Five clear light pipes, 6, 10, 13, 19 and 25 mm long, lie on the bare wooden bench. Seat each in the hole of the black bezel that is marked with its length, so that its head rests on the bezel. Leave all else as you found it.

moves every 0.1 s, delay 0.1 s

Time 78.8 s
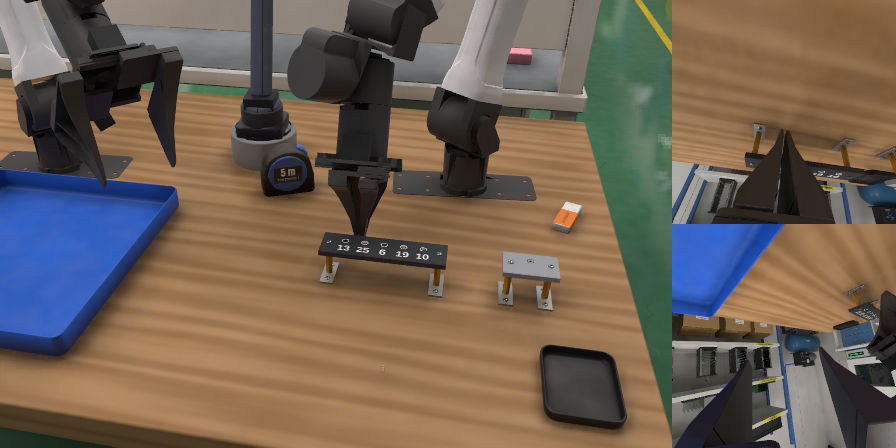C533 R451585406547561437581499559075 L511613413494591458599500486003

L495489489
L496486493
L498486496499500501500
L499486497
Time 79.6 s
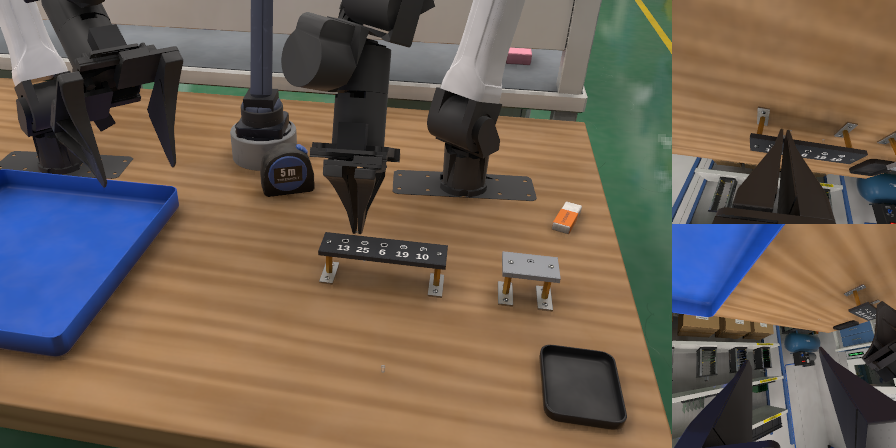C533 R451585406547561437581499559075 L510608410495591458599499486004

L496488495498500502500
L495488495501502501500
L494491492507504499500
L492493489510505498500
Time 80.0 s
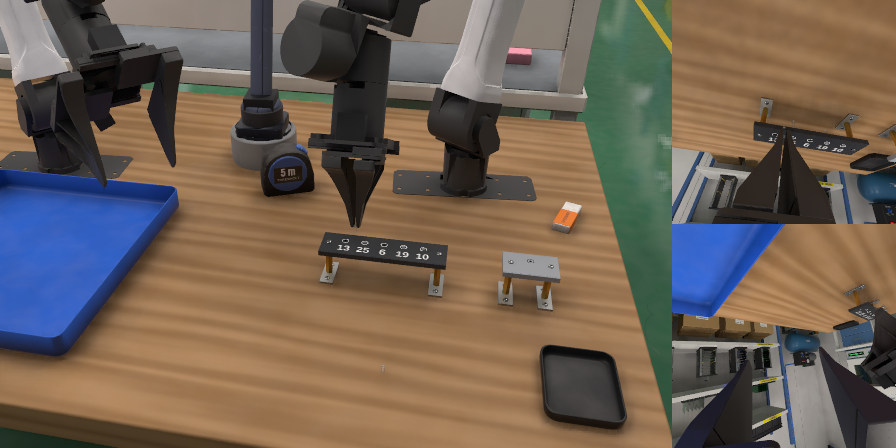C533 R451585406547561437581499559075 L509605409494591459599500485004

L493496489510505499500
L496498493508504500500
L498499497505503500500
hold
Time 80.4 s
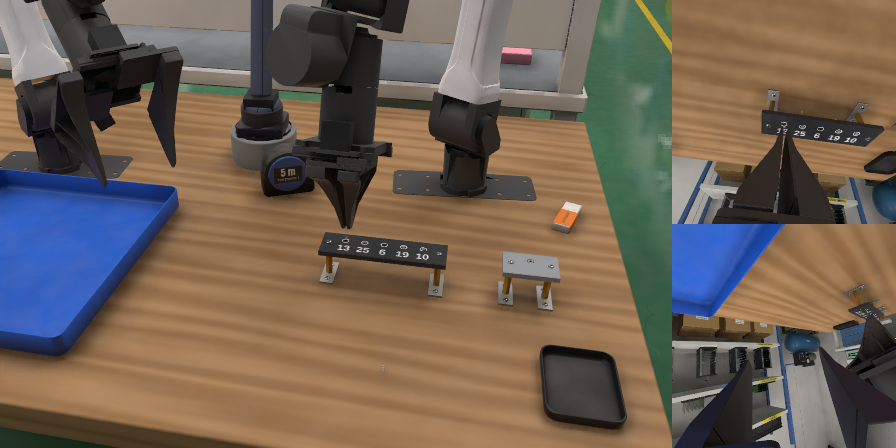C533 R451585406547561437581499559075 L507603406493595470598501479004

hold
L499499499501500500505
hold
L499499500501500500505
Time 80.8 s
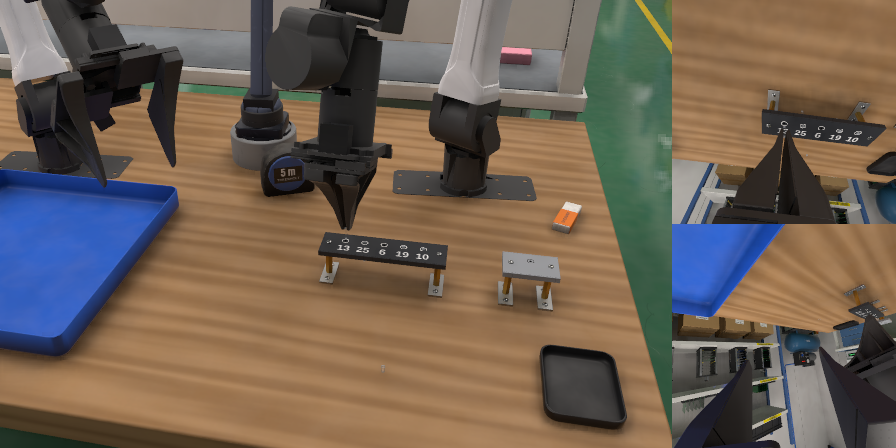C533 R451585406547561437581499559075 L507603405493595471598501479003

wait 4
L499500500501502500500
L498500501501503501500
L498499500501503501500
hold
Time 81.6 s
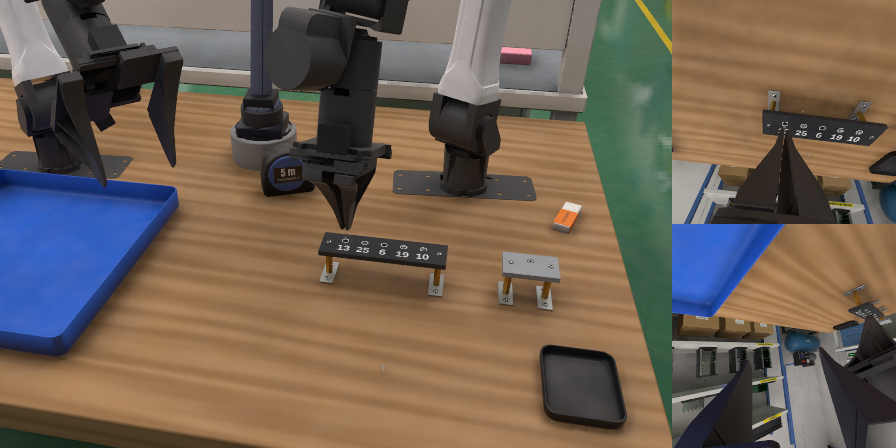C533 R451585406547561437581499559075 L506603406492596472597501476003

hold
hold
hold
hold
L500500499500500500500
L500500498499499500500
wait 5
L500502499500500499500
L500504500501502498500
L501504500
